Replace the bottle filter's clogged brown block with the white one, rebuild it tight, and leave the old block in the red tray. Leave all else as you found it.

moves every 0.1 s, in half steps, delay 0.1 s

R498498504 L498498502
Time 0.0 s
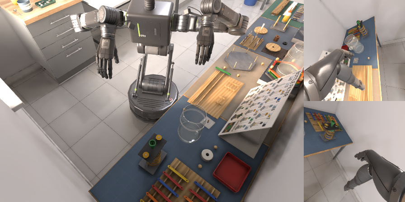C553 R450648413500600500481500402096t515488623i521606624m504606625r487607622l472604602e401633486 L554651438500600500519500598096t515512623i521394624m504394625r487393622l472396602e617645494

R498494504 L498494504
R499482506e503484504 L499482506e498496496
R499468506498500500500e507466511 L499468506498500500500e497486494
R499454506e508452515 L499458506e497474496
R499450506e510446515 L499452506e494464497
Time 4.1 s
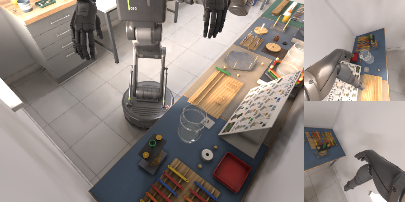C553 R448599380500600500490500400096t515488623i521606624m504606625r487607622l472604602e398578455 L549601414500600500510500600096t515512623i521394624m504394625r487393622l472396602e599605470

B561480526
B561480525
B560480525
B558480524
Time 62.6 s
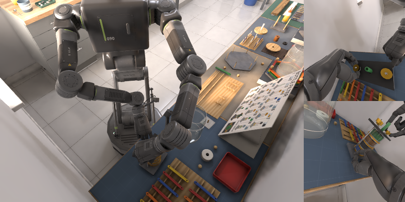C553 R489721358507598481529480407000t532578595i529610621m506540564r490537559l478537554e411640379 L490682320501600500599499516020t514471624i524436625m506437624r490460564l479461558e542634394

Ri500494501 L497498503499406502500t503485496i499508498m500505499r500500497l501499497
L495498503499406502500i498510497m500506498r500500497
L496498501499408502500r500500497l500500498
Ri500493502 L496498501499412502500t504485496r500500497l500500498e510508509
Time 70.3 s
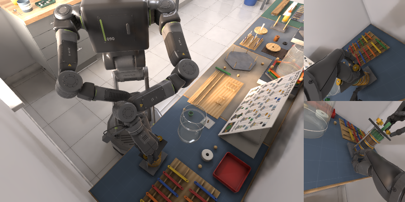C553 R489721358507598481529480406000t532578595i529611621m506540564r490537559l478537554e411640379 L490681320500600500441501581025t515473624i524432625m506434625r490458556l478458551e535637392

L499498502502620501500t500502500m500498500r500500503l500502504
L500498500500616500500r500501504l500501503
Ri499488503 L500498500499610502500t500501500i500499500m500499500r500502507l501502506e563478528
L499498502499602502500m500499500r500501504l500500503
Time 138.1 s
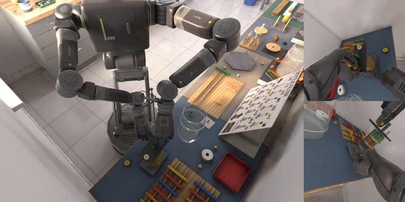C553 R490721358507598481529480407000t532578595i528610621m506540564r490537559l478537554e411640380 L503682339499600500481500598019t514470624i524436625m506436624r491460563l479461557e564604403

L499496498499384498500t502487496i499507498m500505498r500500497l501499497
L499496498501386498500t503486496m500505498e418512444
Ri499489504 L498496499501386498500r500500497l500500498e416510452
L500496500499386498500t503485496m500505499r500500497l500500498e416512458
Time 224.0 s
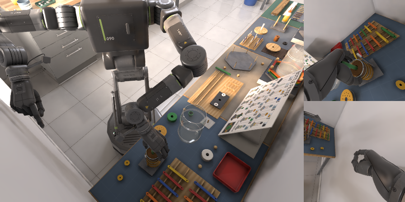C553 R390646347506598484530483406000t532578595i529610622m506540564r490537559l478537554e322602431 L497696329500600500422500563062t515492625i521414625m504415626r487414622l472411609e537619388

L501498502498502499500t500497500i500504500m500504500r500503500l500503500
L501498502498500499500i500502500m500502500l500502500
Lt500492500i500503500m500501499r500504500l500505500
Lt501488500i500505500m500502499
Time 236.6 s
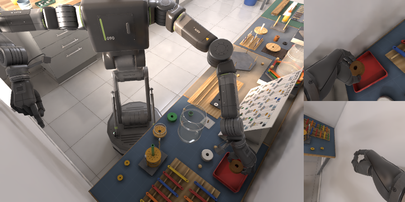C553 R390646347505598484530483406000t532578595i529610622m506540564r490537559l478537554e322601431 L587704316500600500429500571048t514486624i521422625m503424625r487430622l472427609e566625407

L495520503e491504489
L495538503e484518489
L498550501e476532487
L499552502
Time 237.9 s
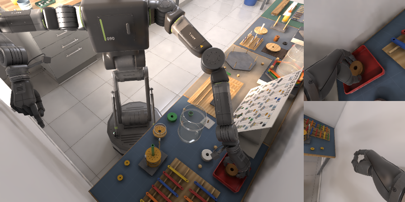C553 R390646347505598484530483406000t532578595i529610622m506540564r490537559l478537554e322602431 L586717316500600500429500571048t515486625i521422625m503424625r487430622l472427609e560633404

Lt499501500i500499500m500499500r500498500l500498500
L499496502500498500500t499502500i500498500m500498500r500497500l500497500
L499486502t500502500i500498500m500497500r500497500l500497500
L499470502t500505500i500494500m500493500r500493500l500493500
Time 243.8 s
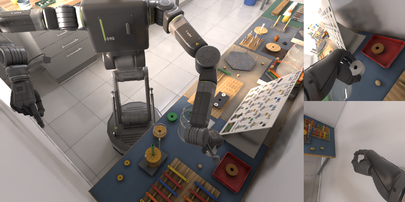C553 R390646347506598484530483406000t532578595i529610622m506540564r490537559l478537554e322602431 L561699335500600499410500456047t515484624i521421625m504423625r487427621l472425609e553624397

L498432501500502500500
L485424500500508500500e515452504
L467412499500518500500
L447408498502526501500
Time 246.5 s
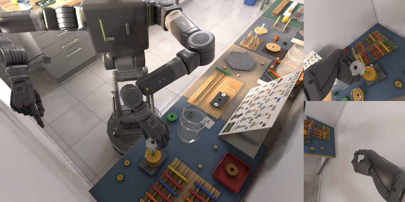C553 R390646347506598484530483406000t532578595i529610622m506540564r490537559l478537554e322602431 L497670329500600500423500563047t515484624i521421625m504423625r487427621l472425609e541605389

Lt502489499m500503499
hold
L503498503
hold
L503498503
hold
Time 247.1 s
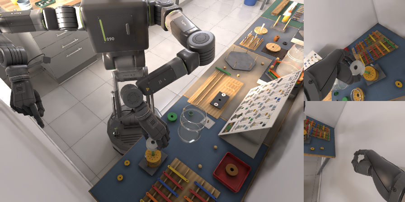C553 R390646347506598484530483406000t532578595i529610622m506540564r490537559l478537554e322602431 L497670329500600500423500563047t516485624i521421625m504423625r487427621l472425609e541605390

hold
L503506505
L502512507
L501516504
L501516502e493502496
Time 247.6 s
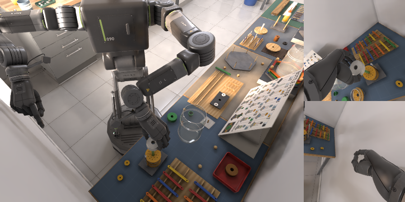C553 R390646347506598484530483406000t532578595i529610622m506540564r490537559l478537554e322602431 L497672329500600500423500563047t516485624i521421625m504423625r487427621l472425609e542606390

L501522502
L501526502
L501540502t500489498
L502552501
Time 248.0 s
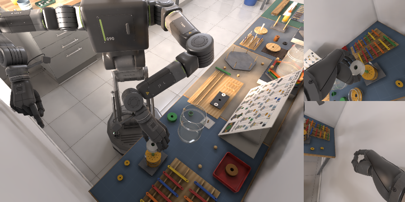C553 R390646347506598484530483406000t532578595i529610622m506540564r490537559l478537554e322602431 L497678329500600500423500563047t516485624i521421625m504423625r487427621l472425609e541608389

L503560503
L503560503498500499500
L501558502
L501554502e485526496
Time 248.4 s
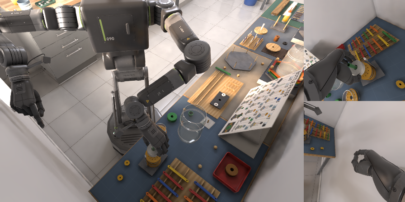C553 R390646347506598484530483406000t532578595i529610622m506540564r490537559l478537554e322602431 L497692329500600500423500563047t515484624i521421625m504423625r487427621l472425609e539616389

L501542502
L501528502500500500500
L502512501
hold
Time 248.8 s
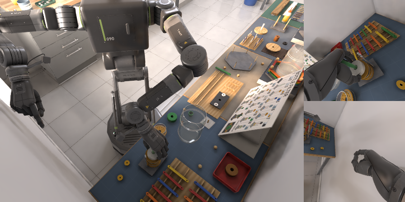C553 R390646347506598484530483406000t532578595i529610622m506540564r490537559l478537554e322602431 L497697329500600500423500563047t515485624i521421625m504423625r487427621l472425609e537619388

hold
hold
hold
Lt500494500i500504500m500501500
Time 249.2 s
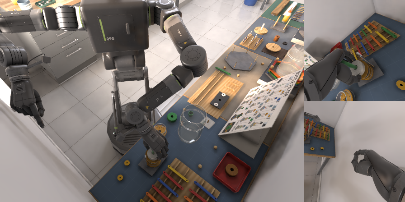C553 R390646347506598484530483406000t532578595i529610622m506540564r490537559l478537554e322602431 L497697329500600500423500563047t515485624i521421625m504423625r487427621l472425609e537619388

Lt500499500i500501500m500501500
Lt500501500i500499500m500499500r500499500l500499500
L501496502t500501500i500498500m500498500r500498500l500498500
L501486502t500502500i500497500m500497500r500497500l500497500
L501472502t500503500i500497500m500497500r500496500l500496500
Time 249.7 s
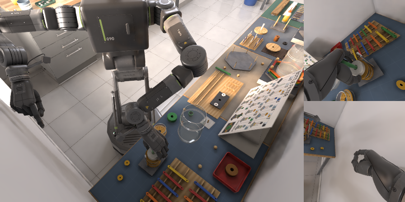C553 R390646347506598484530483406000t532578595i529610622m506540564r490537559l478537554e322602431 L497696329500600500423500563052t515487624i521419625m504421625r487425621l472423609e538619388

L501450502t500508500i500492500m500491500r500487500l500487500
L501430502t500512500i500488500m500487500r500482500l500483498
L503418503i500491500e508452500
L501414502i500495500
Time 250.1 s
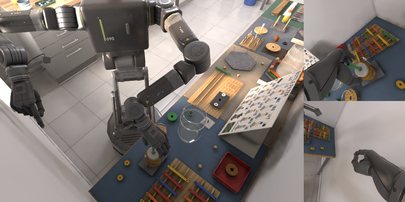C553 R390646347506598484530483406000t532578595i529610622m506540564r490537559l478537554e322602431 L497684329500600499423500563074t515497624i521408625m504409625r487408622l472407608e540612389

L503416505
L505422514500504500500m500499500
L513446545500512500500
L520476578500522500500e562474531
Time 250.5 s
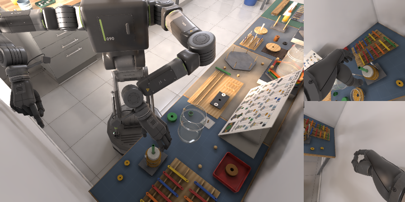C553 R390646347506598484530483406000t532578595i529610622m506540564r490537559l478537554e322602431 L497670333500600499425501566078t515500624i521407625m504407625r487406621l472406607e545604391

L525502598500526500500
L527516607502528501500
L525534600502528501500
L521552589502526501500
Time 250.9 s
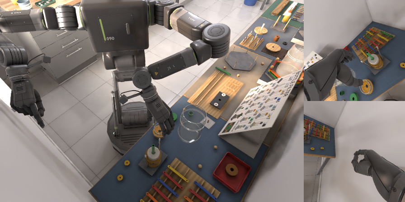C553 R390646347506598484530483406000t532578595i529610622m506540564r490537559l478537554e322602431 L502672352500600499439501579078t515500624i521407625m504407625r487406621l472406607e559604399

L515576566500518500500e532534521
L511592544500512500500e509542506
L507600529502508501500
L506596522502506501500
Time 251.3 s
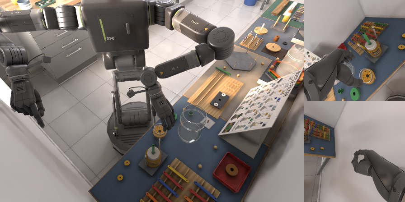C553 R390646347506598484530483406000t532578595i529610622m506540564r490537559l478537554e322602431 L505690363500600500447500585078t515500624i521407625m504407625r487406621l472406607e563612402

L505574518500504500500
L505548514
L502522507500502500500
hold
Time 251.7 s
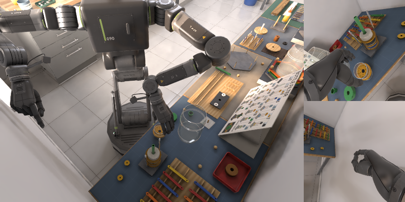C553 R390646347506598484530483406000t532578595i529610622m506540564r490537559l478537554e322602431 L505701365500600500449500586078t515500624i521407625m504407625r487406621l472406607e562619402

L502500501
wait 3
L501506502e499498498
L501516502e497504497
L501524502e493512496
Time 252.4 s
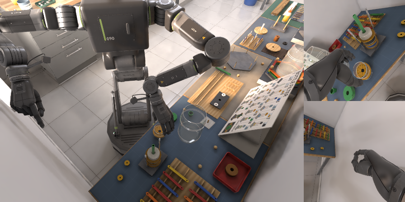C553 R390646347506598484530483406000t532578595i529610622m506540564r490537559l478537554e322602431 L505702365500600500449500586078t515500624i521407625m504407625r487406621l472406607e562620402

L501528502e492518498
L501526502e494516498
L502520501
L502512501
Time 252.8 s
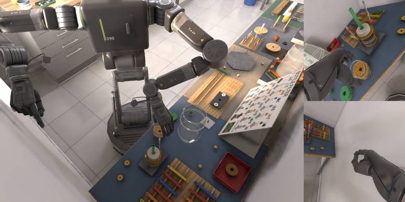C553 R390646347506598484530483406000t532578595i529610622m506540564r490537559l478537554e322602431 L505708365500600500449500586078t515500624i521407625m504407625r487406621l472406607e561623401

hold
hold
hold
Lt500493500i500506500m500506500r500506500l500505502
Lt500489500i500511500m500511500r500511500l500510502
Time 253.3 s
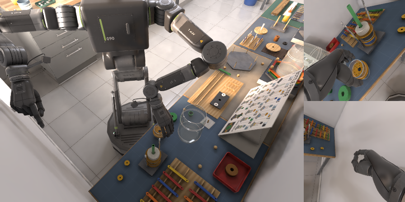C553 R390646347506598484530483406000t532578595i529610622m506540564r490537559l478537554e322602431 L505709365500600500449500586076t515499624i521408625m504408625r487407621l472406608e560623401

Lt500495500i500502500m500501500r500506500l500505502
Lt500491500i500504500m500502500r500505500l500505500
Lt500497500i500504500m500504500r500503500
Li500503500m500503500
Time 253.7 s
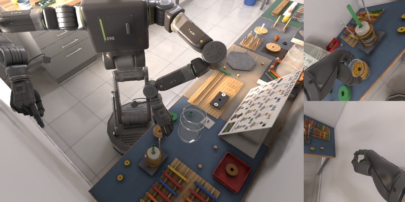C553 R390646347506598484530483406000t532578595i529610622m506540564r490537559l478537554e322602431 L505709365500600500449500586061t515489624i521414625m504414625r487416621l472415609e560623401

Lt501495500i500504500m500502500r500503500l500502500
Lt501488500i500505500m500501500
Lm500502500
L501496502t500488499i500507500m500504500r500503500l500502500
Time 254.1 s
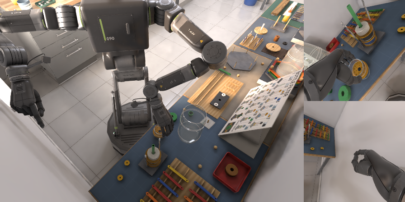C553 R390646347506598484530483406000t532578595i529610622m506540564r490537559l478537554e322602431 L505709365500600500449500586058t515488625i521414625m504415625r487419621l472417609e560623401

L501486502i499508500m500505500l500502500
L502472501l500502500
L501452498m500505499
L500432494500498500500e508460500
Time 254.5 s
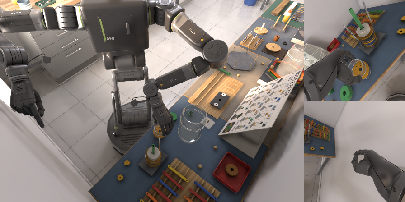C553 R390646347506598484530483406000t532578595i529610622m506540564r490537559l478537554e322602431 L505704365500600500449500586058t515488624i521415626m504416626r487421621l472419609e562620402

L497412487500496500500e508450500
L497400481500494500500e504442499
L496396476500492500500e501440498
L495396472500492500500e494440498
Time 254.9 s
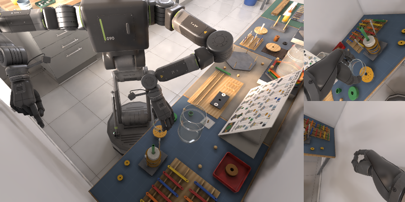C553 R390646347506598484530483406000t532578595i529610622m506540564r490537559l478537554e322602431 L504685361500600500446500584058t515488624i521415626m504416625r487421621l472419609e562610402

L491400458500488500500e488448492
L488414445500484500500e475456485
Re500496500 L484440423500478500500e456472471
L480468407500474500500
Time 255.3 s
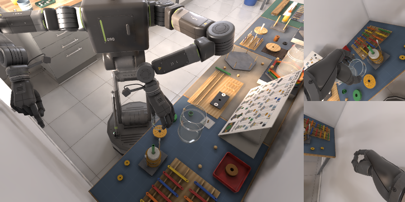C553 R390646347506598484530483406000t532578595i529610622m506540564r490537559l478537554e322603431 L502668351500600500437500578058t515488624i521415626m504416625r487421621l472419609e558601399

L478492399500472500500
L481504404500474500500
L486506428498480499500
L492504454498486499500
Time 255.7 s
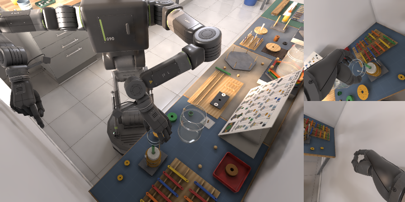C553 R390646347506599484530483406000t532578595i529610622m506540564r490537559l478537554e322602431 L497668332500600501425499566058t515488624i521415626m504416625r487421621l472419609e544603391

L497502481
hold
hold
hold
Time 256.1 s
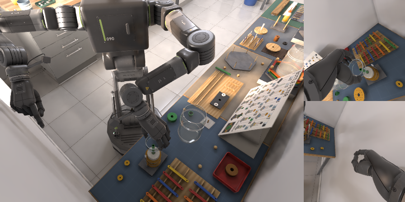C553 R390646347506598484530483406000t532578595i529610622m506540564r490537559l478537554e322602431 L497668329500600500423500563058t515488624i521415626m504416625r487421621l472419609e541604390

hold
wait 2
L501510502e498500499
L501524502e493508496
L501542502e493520496
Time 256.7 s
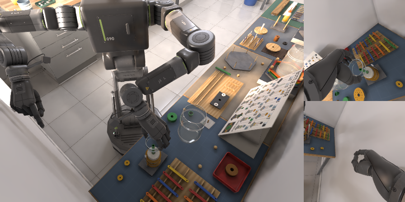C553 R390646347506598484530483406000t532578595i529610622m506540564r490537559l478537554e322601431 L497670329500600500423500564058t515488624i521415626m504416625r487421621l472419609e541605389

L501556502e493530496
L501566502e491538495
L502566501e492534498
L501558502
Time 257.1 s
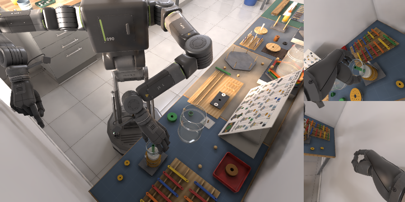C553 R390646347506598484530483406000t532578595i529610622m506540564r490537559l478537554e322602431 L497682329500600500423500564058t515488624i521415626m504416625r487421621l472419609e539611389

L501548502
L501540502
L501534502
L502528501
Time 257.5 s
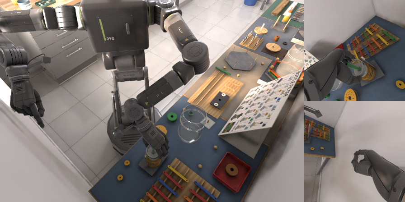C553 R390646347506598484530483406000t532578595i529610622m506540564r490537559l478537554e322601431 L497692329500600500423500564058t515488624i521415626m504416625r487421621l472419609e538616388

L501524502
L501512502
L501504502
hold
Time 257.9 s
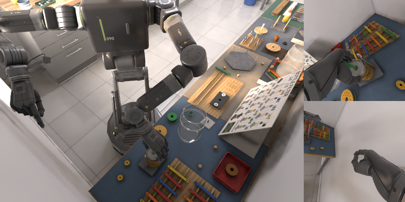C553 R390646347506598484530483406000t532578595i529610622m506540564r490537559l478537554e322601431 L497696329500600500423500564058t515488624i521415626m504416625r487421621l472419609e537619388

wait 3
Lt500492500i500506500m500503500
Lt500497500i500502500m500501500
Lt500501500i500499500m500499500r500499500l500499500
L503496503t500501500i500498500m500499500r500498500l500498500
L503486503t500502500i500498500m500498500r500497500l500497500
L502468501t500502500i500497500m500497500r500497500l500497500
L502444501t500507500i500495500m500494500r500493500l500493500
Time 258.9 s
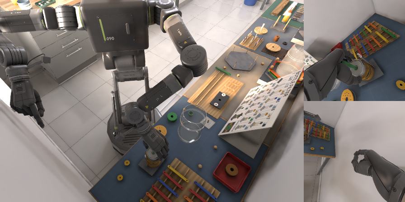C553 R390646347506599484530483406000t532578595i529610622m506540564r490537559l478537554e322601431 L497694329500600500423500564063t515491625i521412626m503414625r487419621l472416609e538617388

L501424502t500512500i500489500m500489500r500485500l501489498e510456501
L501412502t500511500r500485500l501490497e514446504
L501412504i500495500l500492497e510450503
L504416516500504500500e522454510
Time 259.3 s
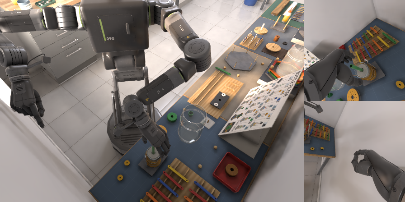C553 R390646347506598484530483406000t532578595i529610622m506540564r490537559l478537554e322602431 L497678329500600500423500564085t514503625i521402626m503403625r487403622l473405607e540608389

L509430536500508500500i500501500e536456518
L519458567500518500500m501500500
L526496596500526500500
L528518611500530500500
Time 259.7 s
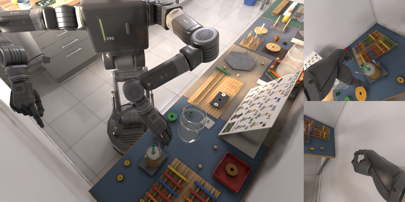C553 R390646347506598484530483406000t532578595i529610622m506540564r490537559l478537554e322601431 L499669338501600500429501570086t514504624i521403626m504403625r487402621l472402606e551602394

L528526611500528500500e569502544
L522552593502524501500
L516576569502518501500
L510600548502514501500
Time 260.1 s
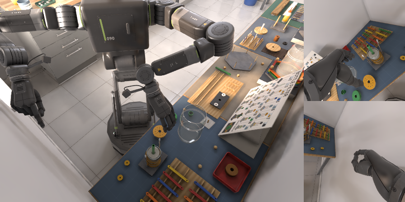C553 R390646347506598484530483406000t532578595i529610622m506540564r490537559l478537554e322602431 L504677358500600499442501582086t514504625i521403626m504403625r487402621l472402606e562606401

L508610531502508501500e500558500
L506612522500506500500
L505604520500506500500
L505580518
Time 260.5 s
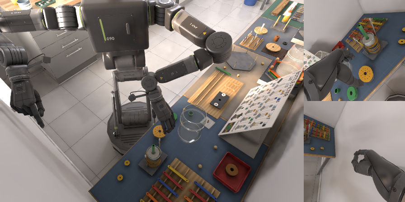C553 R390646347506598484530483406000t532578595i529610622m506540564r490537559l478537554e322602431 L505698364501600500448501585086t514504625i521403626m504403625r487402621l472402606e561618401

L505554512e496530501
L503526505e496512499
Le500504500
hold
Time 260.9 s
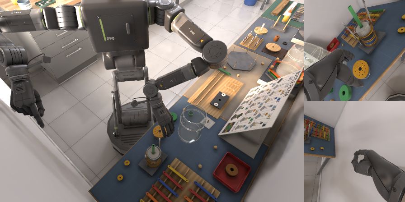C553 R390646347506598484530483406000t532578595i529610622m506540564r490537559l478537554e322601431 L505708366500600500449500586086t514504625i521403626m504403625r487402621l472402606e560623401

hold
hold
L502512499
L503524497
L501532498
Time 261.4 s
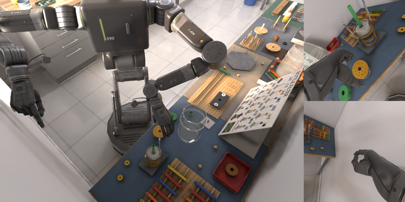C553 R390646347506598484530483406000t532578595i529610622m506540564r490537559l478537554e322601431 L505710365500600500449500586086t514504625i521403626m504403625r487402621l472402606e560624401

L500526500e493512496
L501518502e495506496
hold
L502498501
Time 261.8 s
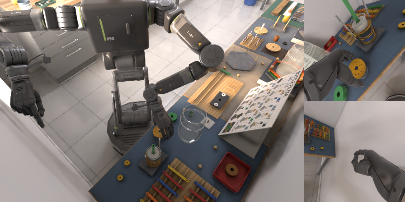C553 R390646347506598484530483406000t532578595i529610622m506540564r490537559l478537554e322602431 L505715365500600500449500586086t514504625i521403626m504403625r487402621l472402606e559626401

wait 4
L500498500
hold
hold
hold
